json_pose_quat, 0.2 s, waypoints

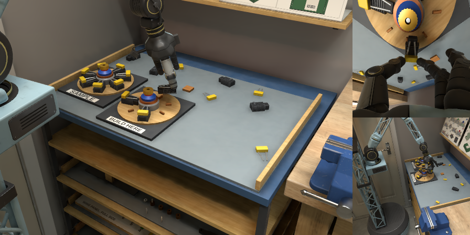R 625 -202 123, 17 -22 -96, 80 60 1, 28, tips 0 -27 175, 30 94 176, 0 24 178, -30 94 176. Camera -413 -760 718, 75 39 -54, 46 -89 0
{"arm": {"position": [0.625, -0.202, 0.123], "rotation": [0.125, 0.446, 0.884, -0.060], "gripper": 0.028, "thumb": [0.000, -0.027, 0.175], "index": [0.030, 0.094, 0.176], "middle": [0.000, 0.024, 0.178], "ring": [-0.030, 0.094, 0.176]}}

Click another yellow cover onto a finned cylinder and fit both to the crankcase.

{"arm": {"position": [0.612, -0.215, 0.122], "rotation": [0.118, 0.484, 0.865, -0.067], "gripper": 0.012, "thumb": [0.000, -0.013, 0.170], "index": [0.030, 0.095, 0.176], "middle": [0.000, 0.003, 0.170]}}
